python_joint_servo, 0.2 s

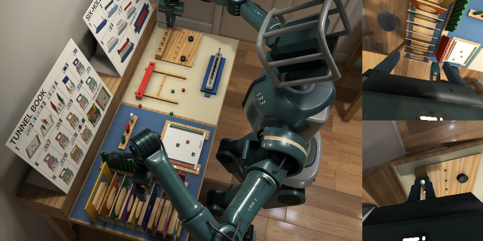R joints 84 48 -92 39 -86 82 -99, 564 -511 852, 1 1 -100, -100 1 -1, 12. L joints 112 72 -85 105 -75 114 -144, 384 372 1084, -1 0 -100, 0 -100 0, 110. Torso joints 349. Base. Camera 223 770 2067, 11 -53 -84, -97 -26 4
right.servo_j([1.460, 0.837, -1.606, 0.675, -1.508, 1.428, -1.724])
right.gripper.move(0.012)
left.servo_j([1.955, 1.260, -1.477, 1.834, -1.314, 1.989, -2.507])
left.gripper.move(0.110)
torso.move(0.349)
base.move(0.000, 0.000, 0.000)

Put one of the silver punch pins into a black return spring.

right.servo_j([1.486, 0.847, -1.606, 0.694, -1.514, 1.452, -1.715])
right.gripper.move(0.000)
left.servo_j([1.955, 1.261, -1.477, 1.835, -1.314, 1.989, -2.507])
